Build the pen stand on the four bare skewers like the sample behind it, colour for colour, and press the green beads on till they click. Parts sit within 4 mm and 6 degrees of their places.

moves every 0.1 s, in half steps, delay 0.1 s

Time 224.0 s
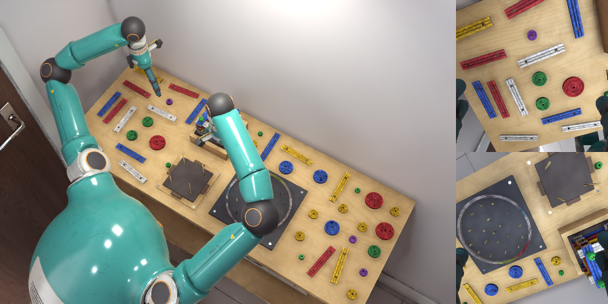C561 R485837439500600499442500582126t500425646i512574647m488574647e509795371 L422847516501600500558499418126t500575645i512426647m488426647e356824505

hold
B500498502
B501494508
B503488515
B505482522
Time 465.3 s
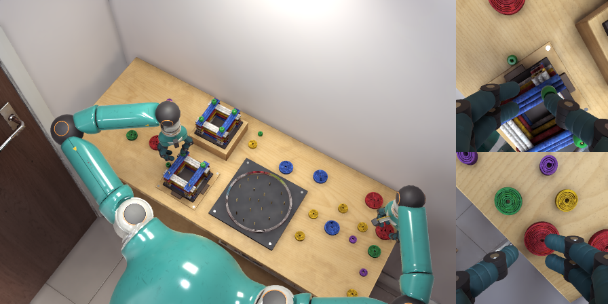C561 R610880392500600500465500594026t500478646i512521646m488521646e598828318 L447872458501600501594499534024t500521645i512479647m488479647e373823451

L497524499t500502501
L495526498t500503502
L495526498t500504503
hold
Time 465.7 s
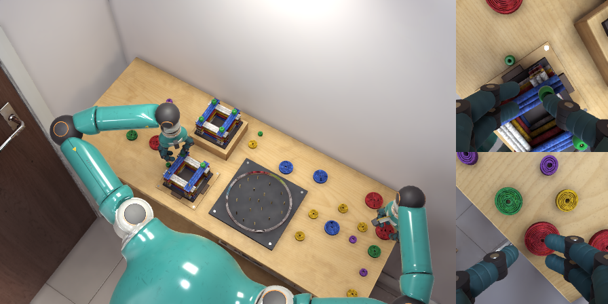C561 R610880392500600500465500594026t500478646i512521646m488521646e598828318 L447872458502600502594497534023t500520643i512479647m488479647e372823451

Lt500505504
hold
L495524498t500506504
L495514498t500507504
L493500499t500507504
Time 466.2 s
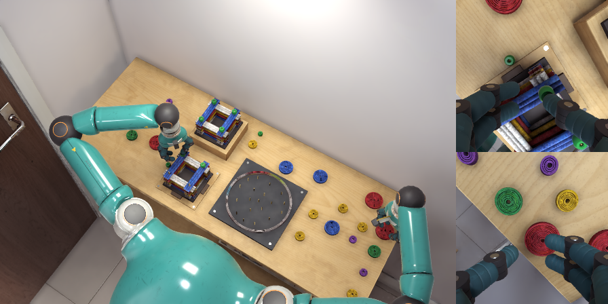C561 R610880392500600500465500594026t500478646i512521646m488521646e598828318 L447872458502600501594498534025t500522645i512479647m488479647e372823451

L494488501498498505500
L493480504499496503500t500505502
L481496508498488501500t500499499
L468524513498476501500t500496498
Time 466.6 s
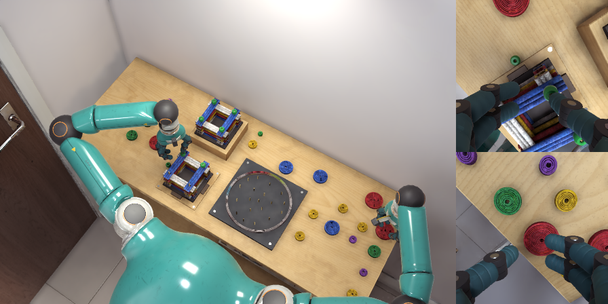C561 R610880392500600500465500594026t500478646i512521646m488521646e597828318 L445870459501600500592499539030t500526648i512479647m488479647e371822449

L458550516499466503500t500496498
L452566517499462503500
L454576511497472506500
L472552511497484504500t500500501
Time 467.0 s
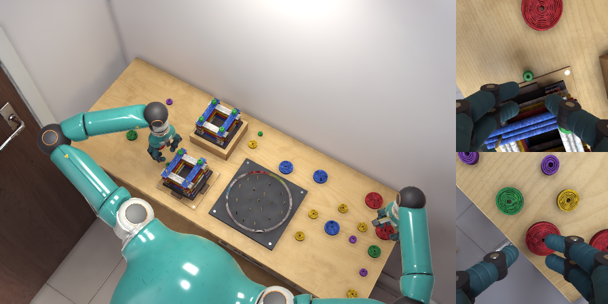C561 R610880392500600500465500594026t500478646i512521646m488521646e598828318 L436881462501600500580499560026t500522645i512479647m488479647e363822442

L490514503501492502500
hold
L500500500
hold
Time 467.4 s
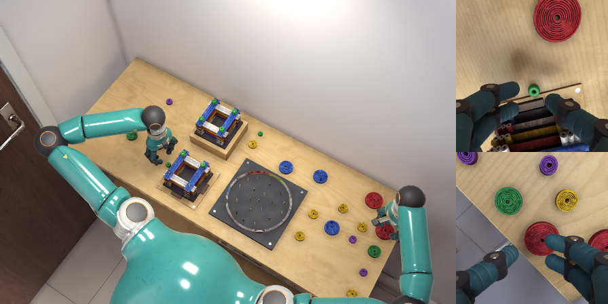C561 R610880392500600500465500594026t500478646i512521646m488521646e598828318 L434883463500600500578500562025t500522646i512479647m488479647e363822441

hold
hold
L506512499
L510530497
L509546495
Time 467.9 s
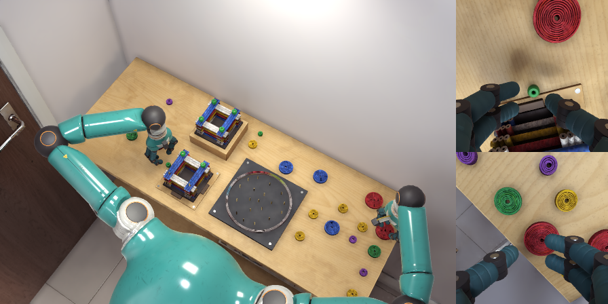C561 R610880392500600500465500594026t500478646i512521646m488521646e598828318 L435886462500600500578500562025t500522646i512479647m488479647e364822443

L505552497
L502542499
L500526500
L500510500499500498500
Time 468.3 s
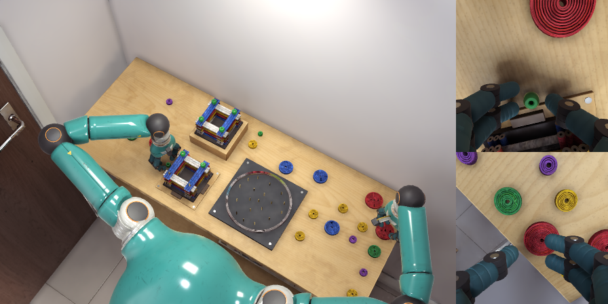C561 R610880392500600500465500594026t500478646i512521646m488521646e597828318 L436895462500600500578500562025t500522646i512479647m488479647e365824444

hold
hold
hold
Lt500495500i500505500m500506500
hold
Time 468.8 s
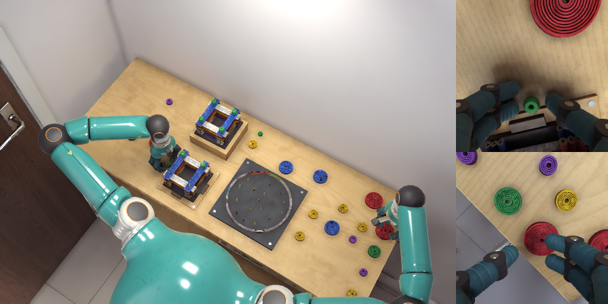C561 R610880392500600500465500594026t500478646i512521646m488521646e597828318 L436895462501600500578500562025t500522646i512480647m488480647e365824444

Lt500495500i500505500m500506500
Lt500495500i500505500m500506500
Lt500495500i500505500m500506500
Lt500499500i500505500m500501500
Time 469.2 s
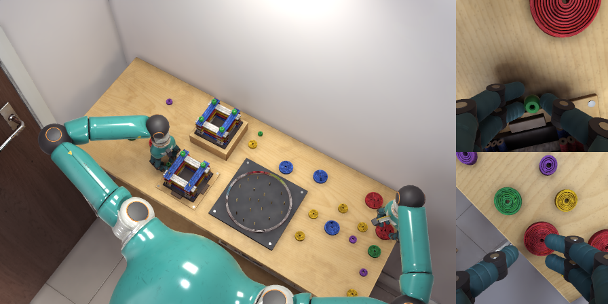C561 R610880392500600500465500594026t500478646i512521646m488521646e597828318 L436895462501600500578500562011t500515646i512487647m488487648e365824444

Li500506500
Li500506500
Li500506500m500501499
Lt500497499i500501499m500504499
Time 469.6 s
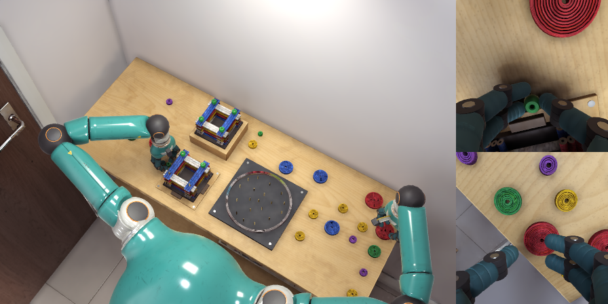C561 R610880392500600500465500594026t500478646i512521646m488521646e597828318 L436895462501600500578500562009t500516646i512493647m488486647e365824444

Lt500493498i500502498m500506498
Lt500490496i500503497m500508497
L498502501i500504498m500509497
L495500503
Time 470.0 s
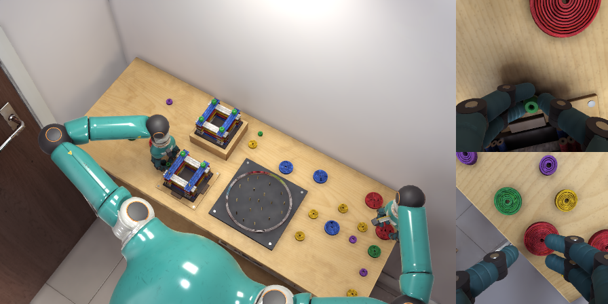C561 R610880392500600500465500594026t500478646i512521646m488521646e597828318 L436895462501600500578500562005t500513645i512496645m488486647e365824444

L492500507m500510496
L492500507m500511496
L493500504t500494498
L495500503
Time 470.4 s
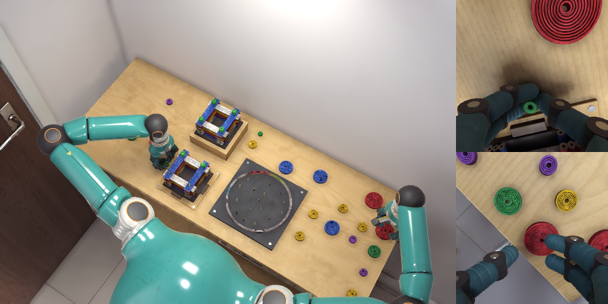C561 R610880392500600500465500594026t500478646i512521646m488521646e597828318 L435895463501600500578500562003t500513645i512498644m488486647e364823443

L496500502
hold
hold
Lt500495498m500508497
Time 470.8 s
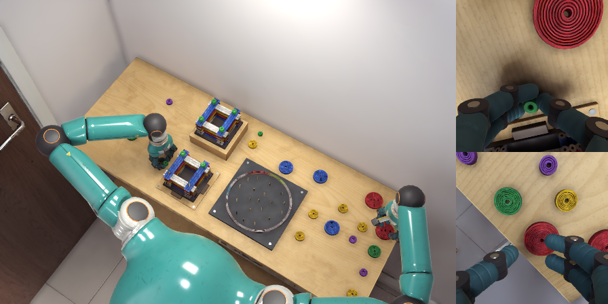C561 R610880392500600500465500594026t500478646i512521646m488521646e598828318 L434895464501600500578500562004t500513645i512498644m488486647e363823442

Lt500498499m500503499
Lt500501500i500499500m500499500
Lt500502500i500497500m500498500
Lt500503500i500496500m500497500
Lt500504500i500495501m500496500
